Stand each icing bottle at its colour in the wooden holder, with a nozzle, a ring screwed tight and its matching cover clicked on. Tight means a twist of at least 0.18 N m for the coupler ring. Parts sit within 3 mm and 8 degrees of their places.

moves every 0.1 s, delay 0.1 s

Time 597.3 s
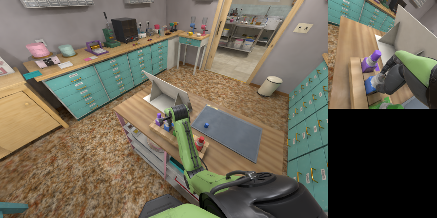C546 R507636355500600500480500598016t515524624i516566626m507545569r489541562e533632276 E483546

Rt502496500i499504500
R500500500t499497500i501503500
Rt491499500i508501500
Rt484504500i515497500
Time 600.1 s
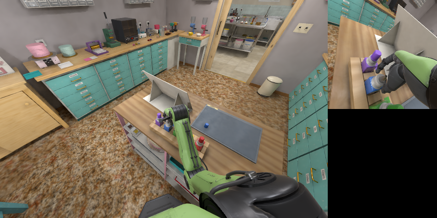C546 R507636355500600500480500598011t496528625i533563626m507545569r489541562e533632276 E483546

Rt512508500i494490497
Ri494490497
Rt512507499i493491496
Rt512508498i492491496
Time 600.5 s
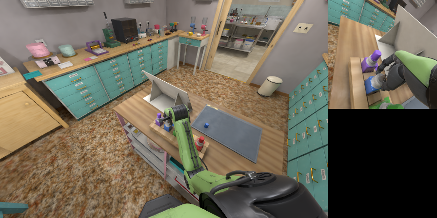C546 R507636355500600500480499598007t501530625i531560626m507545569r489541562e533632276 E483546

Rt513509497i492491496
Rt513510497i492490496
Rt513511497i492490496
Rt512513496i493489496
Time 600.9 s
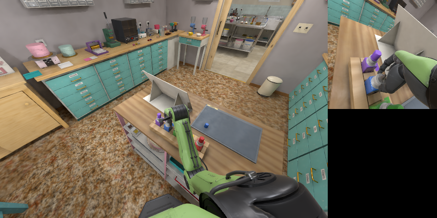C546 R507636355500600500480500598014t507526625i524564626m507545569r489541562e533632276 E483546

Rt510514496
Rt504501499i497501500
Rt502498499i499504500
Rt501496500i499505500
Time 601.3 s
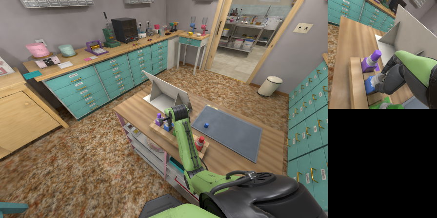C546 R507636355500600500480500598017t517524624i515566626m507545569r489541562e533632276 E483546

R500500500t497497500i502503500
Rt489499500i509500500
Rt483505500i516496500
Rt483508500i517492500
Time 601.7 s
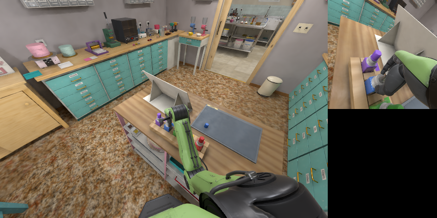C546 R507636355500600500480500598022t513520624i518570626m507545569r489541562e533632276 E483546

Rt490510500i509491500
Rt500511500i500489499
Rt508513499i493487497
Rt510513499i492488496
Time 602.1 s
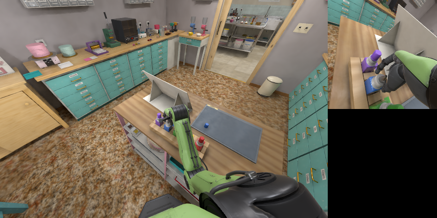C546 R507636355500600500480500598008t497530624i532560626m507545569r489541562e533632276 E483546

Rt511508500i493491497
Rt512507500
Rt513507499i493491496
Rt513508498i492491496
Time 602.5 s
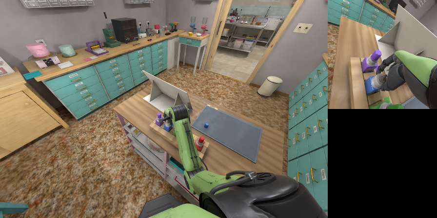C546 R507636355500600500480499598008t501530625i529561626m507545569r489541562e533632276 E483546

Rt514509497i492491496
Rt513511497i492490496
Rt513513496i494489496
Rt511514496i495488496
